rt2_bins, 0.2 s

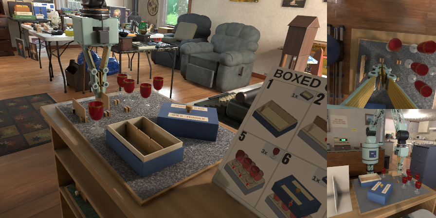R 863 3 884, 2 0 -100, 100 -5 2, 1. Base. Camera 514 -716 1169, 62 68 -40, 76 -65 7

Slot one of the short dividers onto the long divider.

0 128 115 149 129 130 106 255 128 128 128
